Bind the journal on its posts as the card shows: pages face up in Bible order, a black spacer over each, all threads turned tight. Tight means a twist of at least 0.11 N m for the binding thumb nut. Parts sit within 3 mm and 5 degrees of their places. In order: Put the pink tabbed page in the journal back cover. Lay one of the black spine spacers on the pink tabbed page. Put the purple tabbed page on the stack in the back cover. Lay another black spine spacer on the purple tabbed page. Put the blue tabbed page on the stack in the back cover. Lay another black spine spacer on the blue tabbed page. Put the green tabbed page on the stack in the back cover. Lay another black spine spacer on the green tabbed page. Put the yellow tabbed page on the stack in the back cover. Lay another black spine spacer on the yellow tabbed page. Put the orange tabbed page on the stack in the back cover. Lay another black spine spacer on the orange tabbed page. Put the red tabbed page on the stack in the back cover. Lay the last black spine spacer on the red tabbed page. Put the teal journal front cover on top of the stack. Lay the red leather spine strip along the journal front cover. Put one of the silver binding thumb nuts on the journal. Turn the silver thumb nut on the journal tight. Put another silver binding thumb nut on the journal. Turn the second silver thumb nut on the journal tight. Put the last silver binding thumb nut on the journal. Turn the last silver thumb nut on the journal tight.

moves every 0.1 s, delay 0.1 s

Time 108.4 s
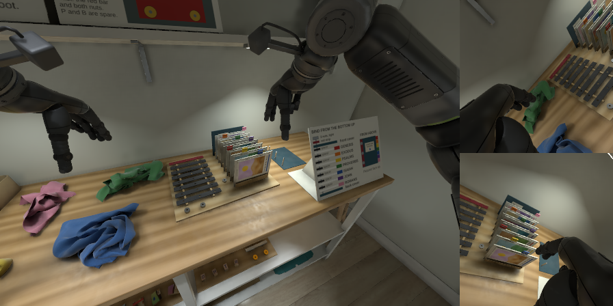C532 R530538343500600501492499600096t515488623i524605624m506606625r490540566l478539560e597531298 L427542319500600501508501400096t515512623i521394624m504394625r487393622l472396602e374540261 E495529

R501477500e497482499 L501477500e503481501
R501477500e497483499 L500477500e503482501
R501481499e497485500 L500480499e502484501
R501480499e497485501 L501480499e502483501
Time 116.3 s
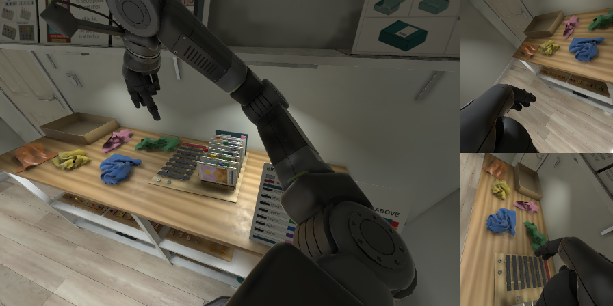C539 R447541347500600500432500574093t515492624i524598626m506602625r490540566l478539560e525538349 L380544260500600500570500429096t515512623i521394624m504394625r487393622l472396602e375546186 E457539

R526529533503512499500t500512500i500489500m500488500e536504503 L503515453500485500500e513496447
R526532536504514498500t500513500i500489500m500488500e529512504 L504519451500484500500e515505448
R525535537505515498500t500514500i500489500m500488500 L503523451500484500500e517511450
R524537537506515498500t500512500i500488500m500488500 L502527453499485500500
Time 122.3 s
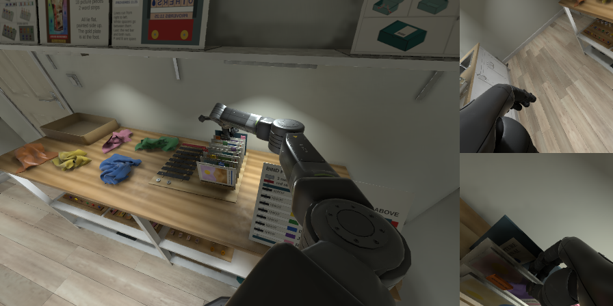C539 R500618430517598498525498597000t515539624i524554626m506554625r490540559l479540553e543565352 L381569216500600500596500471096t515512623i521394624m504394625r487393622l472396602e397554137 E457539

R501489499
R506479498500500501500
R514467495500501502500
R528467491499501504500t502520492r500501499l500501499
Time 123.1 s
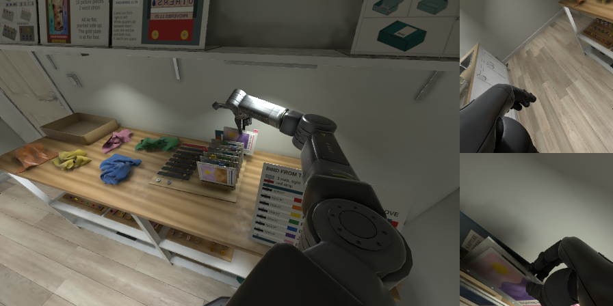C539 R521603424507600497528501596000t515539624i524554626m506554625r490542556l478542551e568560347 L381569216500600500596500471096t515512623i521394624m504394625r487393622l472396602e397554137 E457539

R555495485498505509500
R555497484497507509500
R556498485497509509500
R555500486496511509500
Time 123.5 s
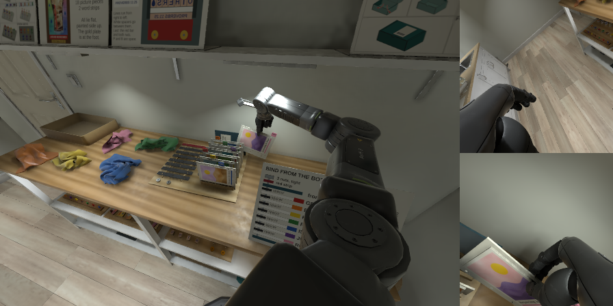C539 R543602418494600494536508593000t515539624i524554626m507554626r490543556l478542551e587558336 L381569216500600500596500471096t515512623i521394624m504394625r487393622l472396602e396554138 E457539

R554503487495513510500
R550505488495514510500
R546506488494515510500
R539507488494515510500
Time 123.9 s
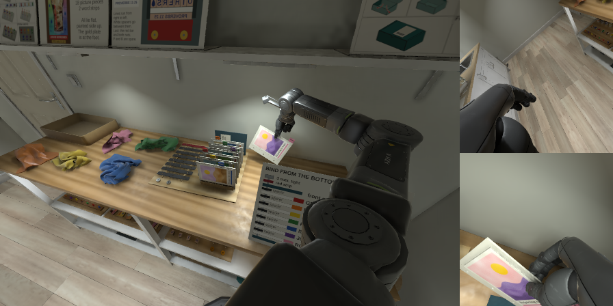C538 R561604413481598490549518585000t515539624i524554626m507554626r490543556l478542551e595555328 L381569216500600500596500471096t515512623i521394624m504394625r487393622l472396602e396554138 E457539

R533507487493515510500e514498485
R527507487493515510500e511500487
R522506488493514511500
R518506489493512510500
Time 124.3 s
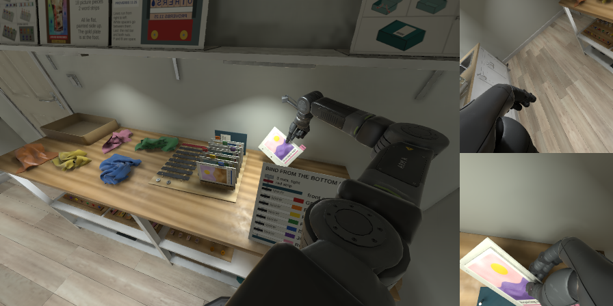C538 R573607408464592487562534571000t515539624i524554626m507554626r490543556l478542551e601554322 L381569216500600500596500471096t515512623i521394624m504394625r487393622l472396602e396554138 E457539

R516504489494510508500
R514502491496508505500t503520492m498490495
R512500493
R507499496499501501500
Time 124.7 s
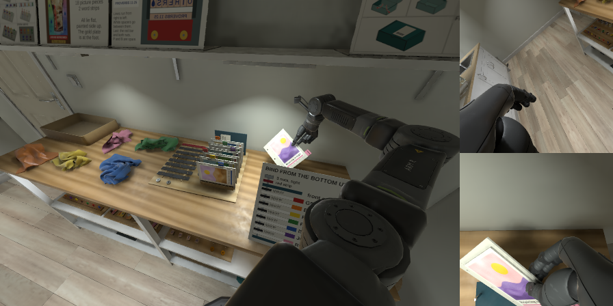C538 R580609404453587487567545560000t516539624i524554626m507554626r490543556l478542551e603553318 L381569216500600500596500471096t515512623i521394624m504394625r487393622l472396602e396554138 E457539

hold
R499499500
hold
hold
hold
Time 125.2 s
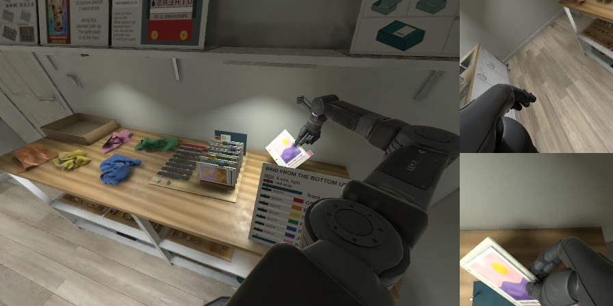C538 R581609403453587486566546559000t516539624i524554626m506554626r490543556l478542551e604553317 L381569216500600500596500471096t515512623i521394624m504394625r487393622l472396602e396554138 E457539

hold
R497499500
hold
hold
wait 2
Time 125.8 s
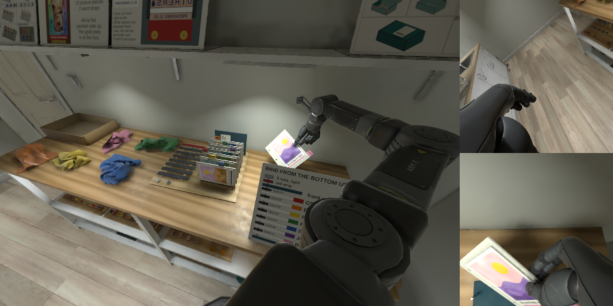C538 R581609403453587486566546559000t516539624i524554626m506554626r490543556l478542551e604553317 L381569216500600500596500471096t515512623i521394624m504394625r487393622l472396602e396554138 E457539

B496497500
B488492500
R501499500 B479486501
B471480501
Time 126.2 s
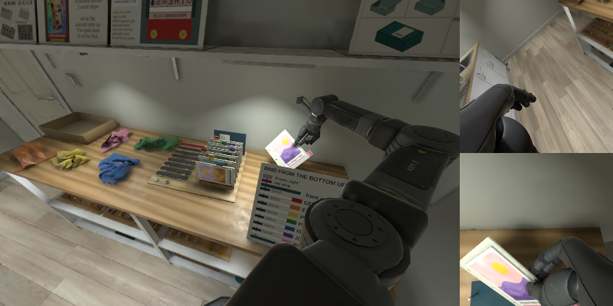C539 R582609403453587486567545559000t516539624i524554626m506554626r490543556l478542551e605553317 L382570216500600500596500471096t515512623i521394624m504394625r487393622l472396602e397554137 E457539

B464475501
B458471501
B452467501
B449464501
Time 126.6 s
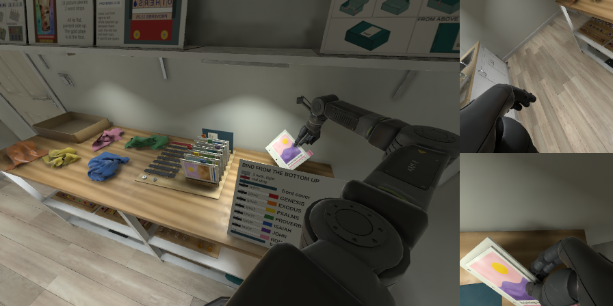C539 R581609403453587486566545559000t516539624i524554626m506554626r490543556l478542551e602553318 L381569216500600500596500471096t515512623i521394624m504394625r487393622l472396602e394554138 E457539

B447463501
B445463501
B445463501
B447463502
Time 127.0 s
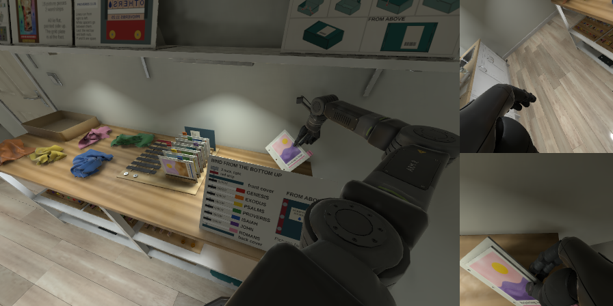C539 R581609403453587486566546559000t516539624i524554626m506554626r490543556l478542551e601553318 L381569216500600500596500471096t515512623i521394624m504394625r487393622l472396602e392554138 E457539

B450465502
B455469501
B461473501
B467477501
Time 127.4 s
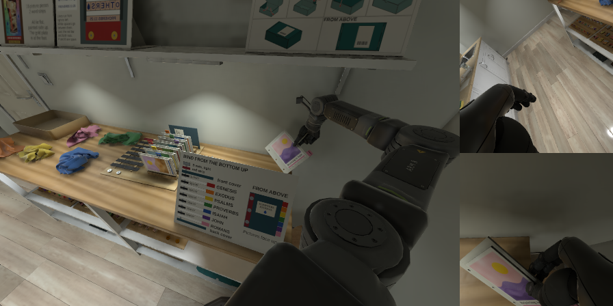C538 R580609403452587486566546559000t516539624i524554626m506554626r490543556l478542551e600553318 L381569217499600500596501471096t515512623i521394624m504394625r487393622l472396602e392554139 E457539

B474482500
B482488500
B491494500
hold
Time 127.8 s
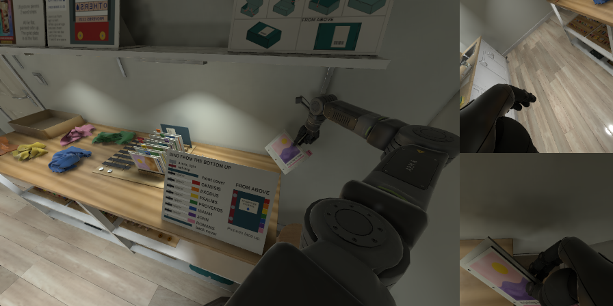C538 R580609403452587486566546559000t516539624i524554626m506554626r490543556l478542551e602553318 L380569217499600500596501471096t515512623i521394624m504394625r487393622l472396602e394554138 E457539

hold
hold
hold
hold
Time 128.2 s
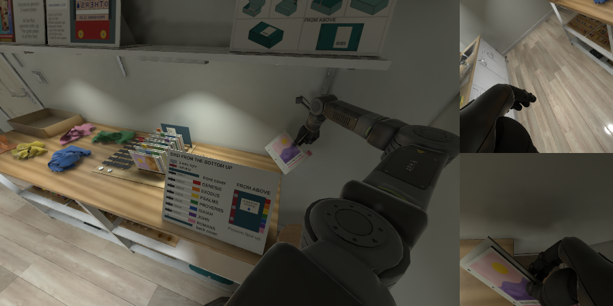C539 R581609403453587486566545559000t516539624i524554626m506554626r490543556l478542551e605553317 L381570217500600500596500471096t515512623i521394624m504394625r487393622l472396602e397554138 E457539

hold
L499500500
hold
hold
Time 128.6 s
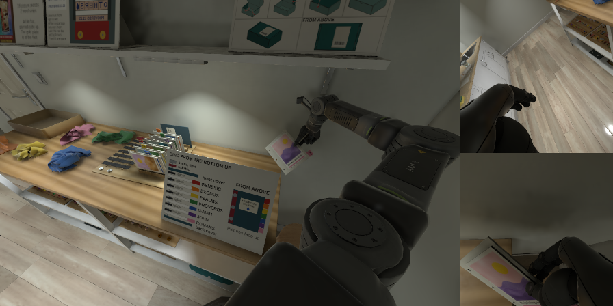C538 R581609403453587486566546559000t516539624i524554626m506554626r490543556l478542551e604553317 L381569216500600500596501471096t515512623i521394624m504394625r487393622l472396602e396554138 E457539

R492499499 L498500500
R486500498499502501500
R474502497497505504500
R464505496495509508500
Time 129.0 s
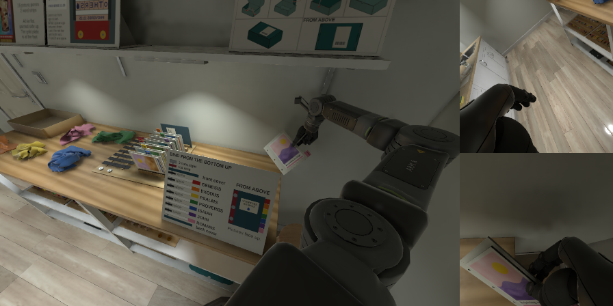C538 R576609402450586486567548557000t516539624i524554626m506554625r490543556l478542551e603553318 L381569216500600500596500471096t515512623i521394624m504394625r487393622l472396602e396554138 E457539

R456508496493511510500i497489495m500491496
R453509496492513511500
R452510496492513511500
R451510496492514512500
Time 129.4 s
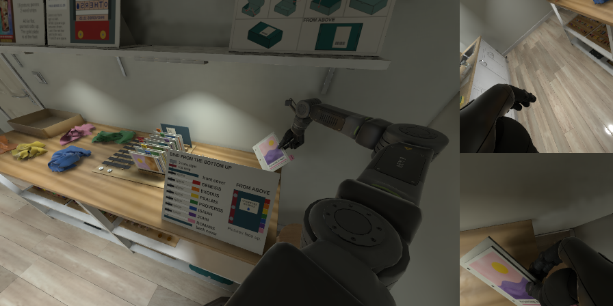C538 R560612401438577488567561542000t516539624i524554625m507554626r490543556l478542551e601554322 L381569216500600500596500471096t515512623i521394624m504394625r487393622l472396602e396554138 E457539

R450510495492514512500
R449510495491514512500
R449510493492513511500
R450509492492513511500
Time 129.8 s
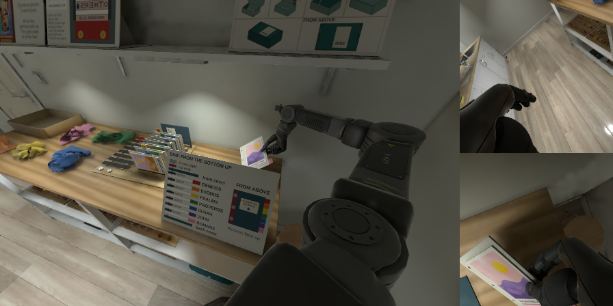C538 R537617399423563494561577519000t516539624i524554625m507554626r490543556l478542551e595556328 L381569216500600500596500471096t515512623i521394624m504394625r487393622l472396602e396554138 E457539

R451508490492513512500
R451508488491513512500
R454508486491512512500
R455508486492511511500
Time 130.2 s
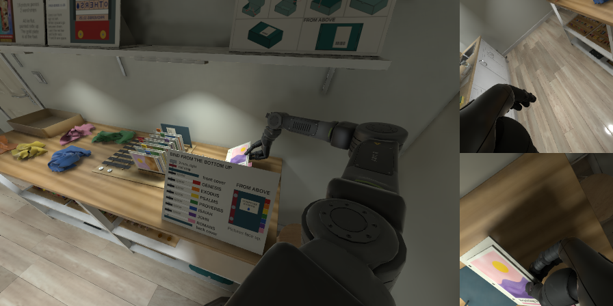C538 R520620395414552501552586501000t516539624i524554625m507554626r490543556l478542551e593557331 L381569216500600500596500471096t515512623i521394624m504394625r487393622l472396602e396554138 E457539

R461511490494509509500
R468513496496506506500
R479512500498503503500
R487508501
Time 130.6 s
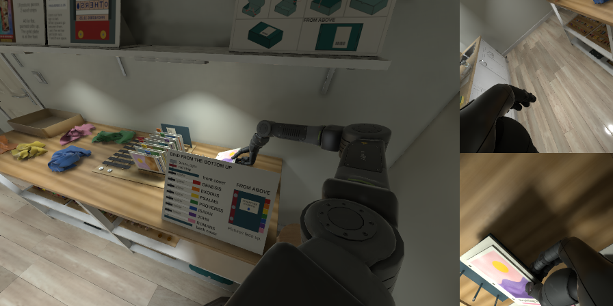C538 R505624392410542507541590489000t516539624i524554625m507554626r490543556l478542551e589560334 L381569216500600500596500471096t515512623i521394624m504394625r487393622l472396602e396554138 E457539

R494504501
hold
hold
hold
hold
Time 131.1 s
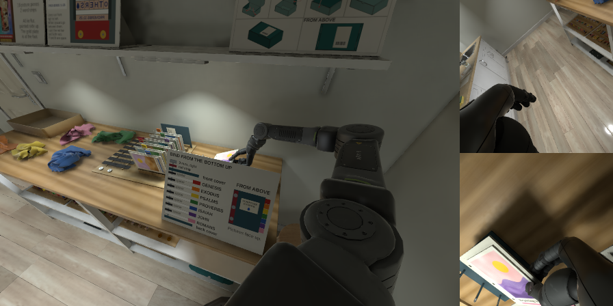C538 R503626393409542507541591489000t516539624i524554625m507554626r490543556l478542551e586561336 L381569216500600500596500471096t515512623i521394624m504394625r487393622l472396602e396554138 E457539

hold
R500499500
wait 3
R497500500501500502500
R493501500502500505500
R487503500503499509500t502520492i498490496
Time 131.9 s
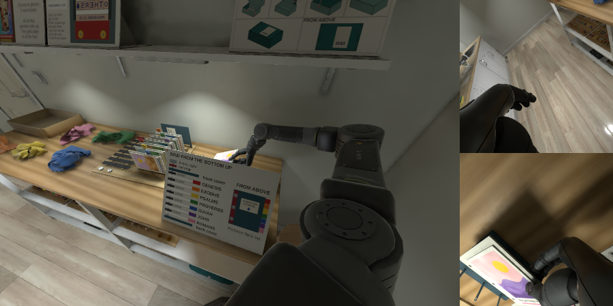C538 R502626392409540507539591489000t516539624i524554625m507554626r490543556l478542551e587561336 L381569216500600500596500471096t515512623i521394624m504394625r487393622l472396602e396554138 E457539

R481505501505499513500
R478508502506499515500
R477511503506499515500
R478515505505500514500e489509507
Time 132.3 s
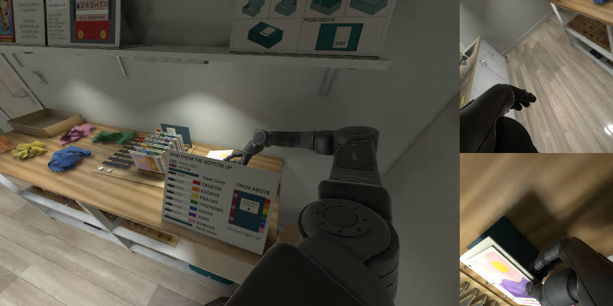C538 R495628393403523508522597496000t516539624i524554625m507554626r490543556l478542551e586563336 L381569216500600500596500471096t515512623i521394624m504394625r487393622l472396602e396554138 E457539

R480517506504500512500e486511508
R486516505503501508500e488514506
R492515503502501505500e492513503
R497513501501500503500
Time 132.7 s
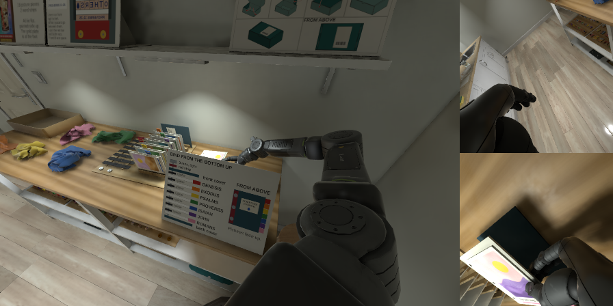C539 R488634395401508509508600501000t516539624i524554625m507554626r490543556l478542551e581568339 L381569216500600500596500471096t515512623i521394624m504394625r487393622l472396602e397554138 E457539

R499509500
R499506500500500501500
R498504500
R497502500
